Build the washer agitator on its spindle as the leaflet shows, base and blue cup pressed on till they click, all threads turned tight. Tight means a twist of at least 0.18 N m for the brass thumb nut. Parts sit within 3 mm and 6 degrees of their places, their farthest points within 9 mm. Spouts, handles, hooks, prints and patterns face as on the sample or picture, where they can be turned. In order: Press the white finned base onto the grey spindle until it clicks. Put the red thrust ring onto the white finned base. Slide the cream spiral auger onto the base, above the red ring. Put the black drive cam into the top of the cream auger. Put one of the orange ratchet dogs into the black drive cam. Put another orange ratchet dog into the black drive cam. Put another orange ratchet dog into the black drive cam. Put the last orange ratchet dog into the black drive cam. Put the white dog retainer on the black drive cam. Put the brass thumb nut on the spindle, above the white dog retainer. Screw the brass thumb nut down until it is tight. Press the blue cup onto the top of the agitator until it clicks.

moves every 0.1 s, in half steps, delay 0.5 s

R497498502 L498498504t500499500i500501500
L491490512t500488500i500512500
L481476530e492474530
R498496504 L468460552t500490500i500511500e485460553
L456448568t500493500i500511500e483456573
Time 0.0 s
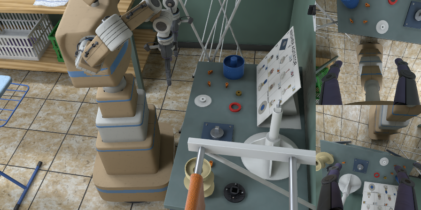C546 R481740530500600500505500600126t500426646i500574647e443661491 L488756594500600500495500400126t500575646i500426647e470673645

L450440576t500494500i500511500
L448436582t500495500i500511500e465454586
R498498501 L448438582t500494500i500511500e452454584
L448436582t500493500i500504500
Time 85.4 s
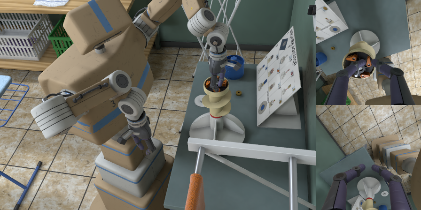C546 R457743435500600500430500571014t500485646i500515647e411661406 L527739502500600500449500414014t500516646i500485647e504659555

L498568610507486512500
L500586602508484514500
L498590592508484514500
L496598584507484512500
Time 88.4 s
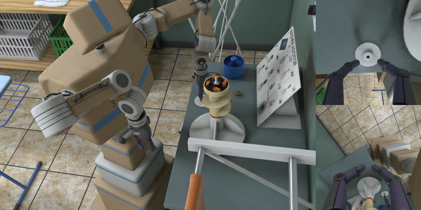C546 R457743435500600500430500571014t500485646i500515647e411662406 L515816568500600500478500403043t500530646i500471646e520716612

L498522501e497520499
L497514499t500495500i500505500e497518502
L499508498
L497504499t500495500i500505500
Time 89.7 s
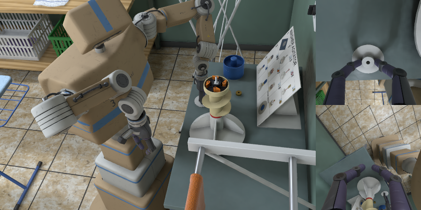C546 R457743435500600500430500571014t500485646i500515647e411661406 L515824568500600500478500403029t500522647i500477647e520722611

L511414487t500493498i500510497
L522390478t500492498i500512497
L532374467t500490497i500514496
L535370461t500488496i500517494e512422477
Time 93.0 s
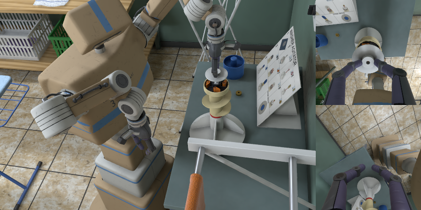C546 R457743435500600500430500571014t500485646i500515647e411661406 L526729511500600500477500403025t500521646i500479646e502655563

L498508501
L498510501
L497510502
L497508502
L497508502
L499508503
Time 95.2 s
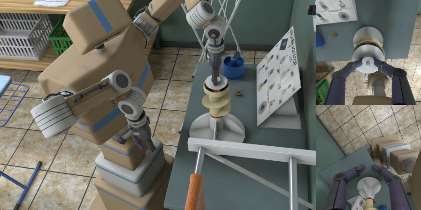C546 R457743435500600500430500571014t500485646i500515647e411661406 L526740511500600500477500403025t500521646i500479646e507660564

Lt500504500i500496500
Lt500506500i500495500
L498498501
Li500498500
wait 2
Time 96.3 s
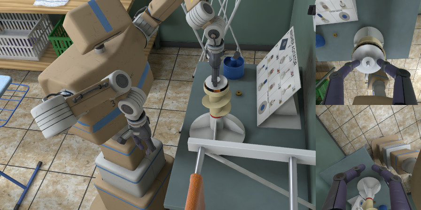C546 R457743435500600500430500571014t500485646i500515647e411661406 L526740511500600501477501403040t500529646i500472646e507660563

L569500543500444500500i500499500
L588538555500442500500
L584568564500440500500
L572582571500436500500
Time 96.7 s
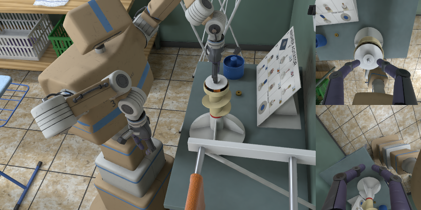C546 R457743435500600500430500571014t500485646i500515647e411661406 L527733511500600501479501402040t500529646i500472646e505658563

L556590576499434498500
L544592574501434497500
L533596576501432497500e536558553
L528596574501432497500
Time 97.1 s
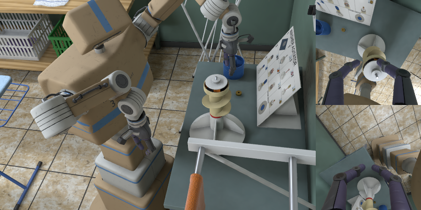C546 R457743435500600500430500571014t500485646i500515647e411661406 L542736520499600500518500402041t500529646i500471646e508660565

L524600576501430497500
L520598574502432499500e527574549
L518604578502432499500e522580550
L516600574501434497500e515582549
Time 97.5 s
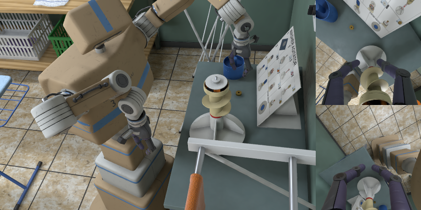C546 R457743435500600500430500571014t500485646i500515647e411661406 L553755536499600500561500421041t500529646i500471646e519672576

L509600574501436497500e506578550
L505604576499438498500e501580546
L499606570499440498500e497580539
L496602560499442498500e497566527
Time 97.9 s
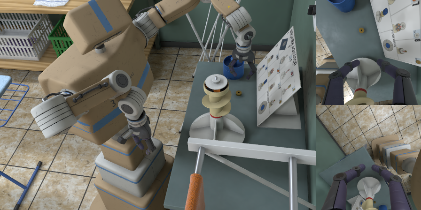C546 R457743435500600500430500571014t500485646i500515647e411661406 L559777551499600501592501461041t500529646i500471646e524686588

L494588541499448498500e500554512
L496564521501460497500
L496532505501478497500
L497508499
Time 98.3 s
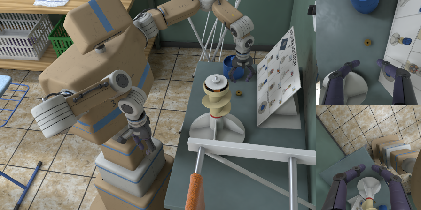C546 R457743435500600500430500571014t500485646i500515647e411661406 L561799567500600500600500505041t500529646i500471646e526702598

hold
hold
hold
hold
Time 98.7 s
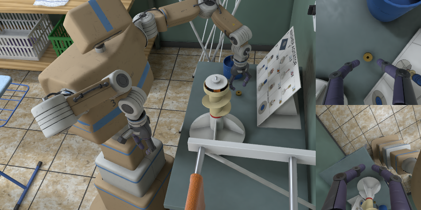C546 R457743435500600500430500571014t500485646i500515647e411661406 L560816575500600501593500538041t500529646i500471646e525714602

L496496498
L495494496
hold
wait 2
L498510497498500501500
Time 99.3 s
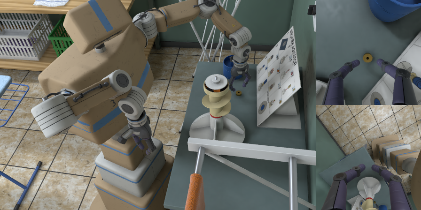C546 R457743435500600500430500571014t500485646i500515647e411661406 L560817575500600500592499539041t500529646i500471646e525715602

L498522497
L497526499
L497524499
L497520499
L497514499t500495500i500505500
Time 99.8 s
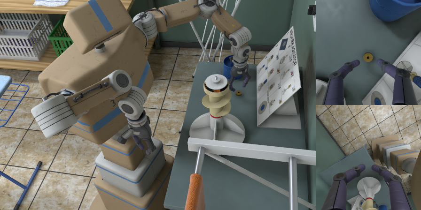C546 R457743435500600500430500571014t500485646i500515647e411661406 L560816574500600500592499539041t500529646i500471646e525715602

L497508499
L497504499t500495500
Lt500495500i500505500
Lt500495500
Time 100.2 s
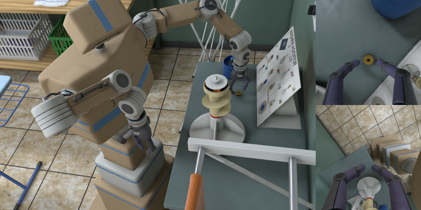C546 R458743435500600500430500571014t500485646i500515647e411661406 L560822574500600500592500539041t500529646i500471646e526718600

Lt500495500i500505500
Lt500499500i500505500
Lt500496498i500505498
Lt500492497i500511496
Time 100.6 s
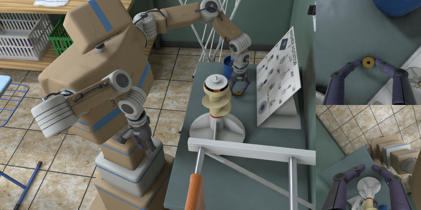C546 R457743435500600500430500571014t500485646i500515647e411661406 L560825574500600500592500539032t500524646i500475646e526719599

L497494499t500488496i500515494
L497476499500496500500
L496452498500492500500i500516494
L494422490500478500500
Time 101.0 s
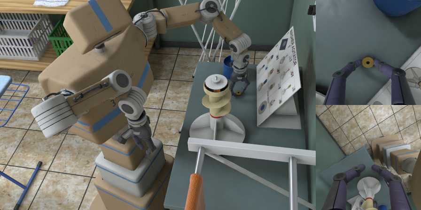C546 R457743435500600500430500571014t500485646i500515647e411661406 L560825574500600500592500539025t500521646i500479647e526720599

L488398479500462500500
L482384469501456502500
L480376463501454502500e498444497
L476374456501454502500e499432487
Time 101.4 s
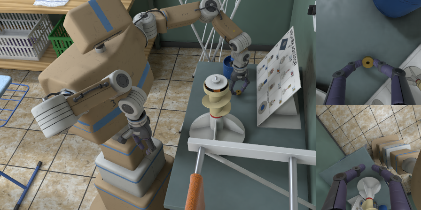C546 R458743435500600500430500571014t500485646i500515647e411661406 L560822574500600500591500541023t500519646i500480646e526719600

L473378453501456502500e497420476
L470380448501454502500e495416468
L467382445501450502500e490408459
L464390440501448502500e486412453
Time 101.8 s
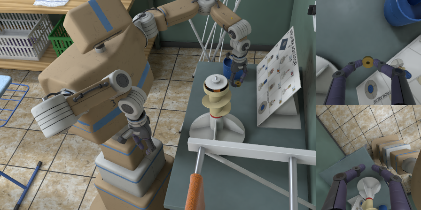C546 R457743435500600500430500571014t500485646i500515647e411661406 L558802569500600499578500562022t500519646i500480646e524711604

L461392435501444502500e480412447
L457400430501444502500e475418443
L456406429499446503500e473426442
L453406423499448503500e467428436
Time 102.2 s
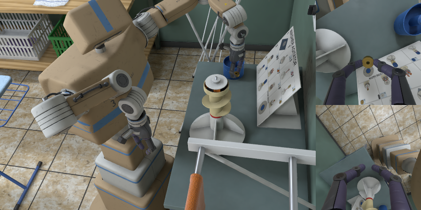C546 R457743435500600500430500571014t500485646i500515647e411661406 L553777559501600500554500584022t500519646i500480646e523695602

L451410420498452501500e462432432
L449414417500458500500e459440427
L447416410500462500500e455444420
L446422409499468503500e452452415
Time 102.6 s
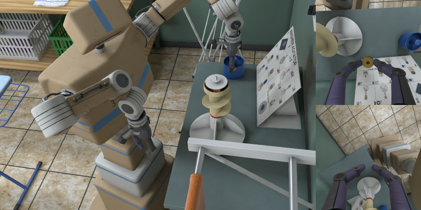C546 R457743435500600500430500571014t500485646i500515647e411661406 L546756546501600500518500598022t500519646i500480646e519678593

L448434412498472501500e454466418
L459468434498474501500e472486440
L472494456500476500500e487496461
L486504480498486501500e498500480
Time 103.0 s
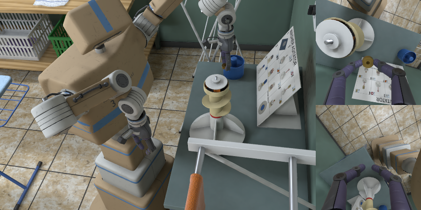C546 R457743435500600500430500571014t500485646i500515647e411661406 L536738529501600500485500599022t500519646i500480646e511663580

hold
hold
hold
hold
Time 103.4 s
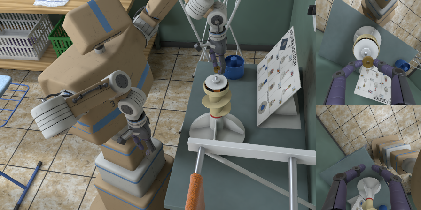C546 R457743435500600500430500571014t500485646i500515647e411661406 L527728512500600500465500594022t500519646i500480646e502656564

hold
L498500504
L499500505
hold
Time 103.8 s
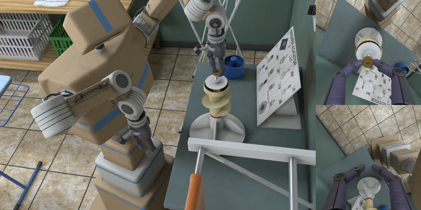C546 R457743435500600500430500571014t500485646i500515647e411661406 L526729511500600500461500592022t500519646i500480646e502655562

hold
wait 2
L498502504
L498506504
L497508502500498500500
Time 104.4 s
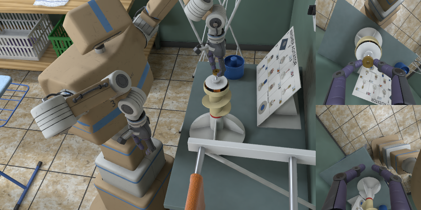C546 R457743435500600500430500571014t500485646i500515647e411661406 L526729511500600500461500592022t500519646i500480646e502656563

L497508502
L498508501
L498508501
L497508502
L497508502
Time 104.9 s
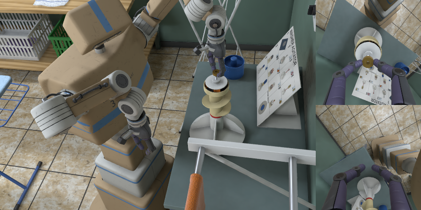C546 R457743435500600500430500571014t500485646i500515647e411661406 L526730511500600500461500592022t500519646i500480646e502656563

L498508501
L499510503
hold
hold
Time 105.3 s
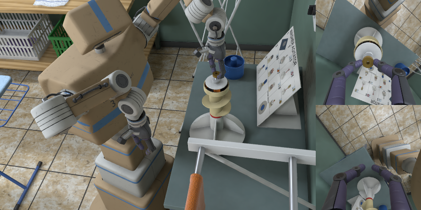C546 R457743435500600500430500571014t500485646i500515647e411661406 L526733511500600500461500592022t500519646i500480646e504657564

L498498501
hold
hold
hold
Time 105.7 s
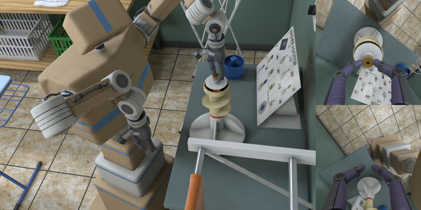C546 R457743435500600500430500571014t500485646i500515647e411661406 L526735511500600500461500592022t500519646i500480646e505658564

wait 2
L498498504500544500500t500487495i500519493
L498498504500588500500t500480491i500528487
L498498501499610498500t500478490i500531486
L498498501499608498500i500532485
L497498502500610500500e501502495
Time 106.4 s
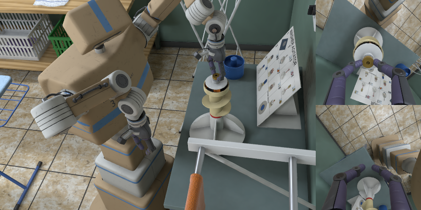C546 R457743435500600500430500571014t500485646i500515647e411661406 L526735511500600500461500592022t500519646i500480646e505658564

L497498502502610499500
L498498504500610500500e504504495
L498496504500610500500
L498498504500608500500e504504495
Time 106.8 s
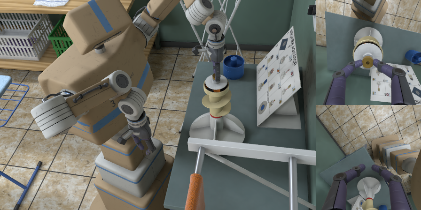C546 R457743435500600500430500571014t500485646i500515647e411661406 L526735511500600500508500600021t500518645i500480646e504657564

L498498504500610500500
L498498504500610500500e502504496
L496496505500608500500e505506497
L498496504500608500500
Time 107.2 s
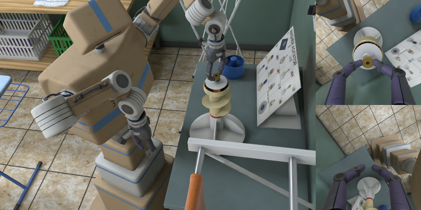C546 R457743435500600500430500571014t500485646i500515647e411661406 L526735511500600500577500564021t500518645i500480646e503656564

L499498505500610500500e502500496
L497496506499608498500
L499498505500608500500e505504497
L499498505500608500500
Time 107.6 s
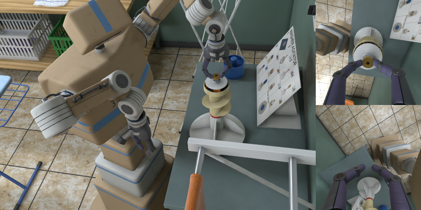C546 R457743435500600500430500571014t500485646i500515647e411661406 L526735511500600500600500491021t500518645i500480646e503656564

L499496505500608500500e504506495
L499496505500608500500
L500498504500608500500e502504496
L499496505499610498500
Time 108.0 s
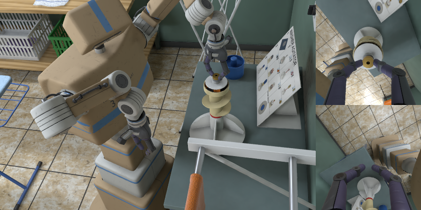C546 R457743435500600500430500571014t500485646i500515647e411661406 L526735511500600500564500423021t500519646i500481646e503656564

L500496504500608500500e502502496
L500496504500612500500
L500496504500612500500e502504496
L500496504499610498500
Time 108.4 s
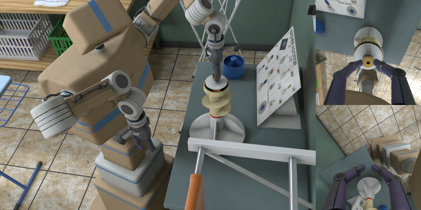C546 R457743435500600500430500571014t500485646i500515647e411661406 L526735511500600500493500400021t500519646i500481646e503657564

L500498504500600500500t500483493i500523490
L499496503500564500500t500494498i500508498
L499496503500514500500t500501500i500499500
L499498503500458500500t500503500i500497500
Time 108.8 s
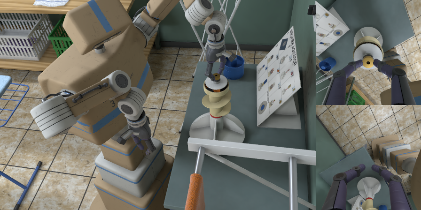C546 R457743435500600500430500571014t500485646i500515647e411661406 L526735511500600500425500434021t500519646i500481646e503656564

L499498503500414500500t500504500i500496500
L499498503500390500500
L498498501500386500500t500502500
L497498502500382500500
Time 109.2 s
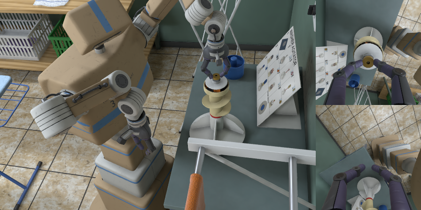C546 R457743435500600500430500571014t500485646i500515647e411661406 L526735511500600500400500494022t500519646i500481646e502656564

L497498502500382500500t500501500e505504497
L498498501500382500500i500499500
L497496502502384499500t500501500e499500494
L497498502500384500500i500498500e497498495
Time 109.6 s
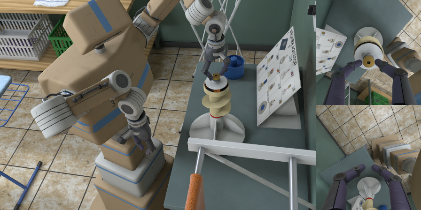C546 R457743435500600500430500571014t500485646i500515647e411661406 L526735511500600500414500448031t500524646i500477646e504657564

L498498501500384500500
L499498503500384500500e500502496
L499498503500384500500
L497498502500382500500e495496496
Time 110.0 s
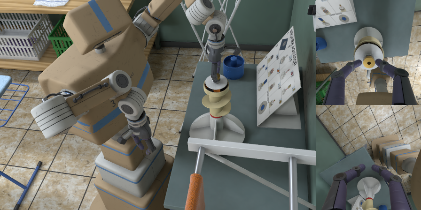C546 R457743435500600500430500571014t500485646i500515647e411661406 L526735511500600500482500402033t500525646i500476646e506659564

L497498502500382500500
L497496502502382499500e497498495
L498498501500382500500e500500496
L498498501500382500500e498498497
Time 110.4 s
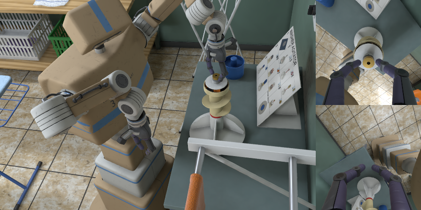C546 R457743435500600500430500571014t500485646i500515647e411661406 L526735511500600500560500420035t500526646i500474646e506659564

L498498501500384500500
L499498503500384500500e501502495
L499498503500384500500e496498498
L497498502500382500500e498500497
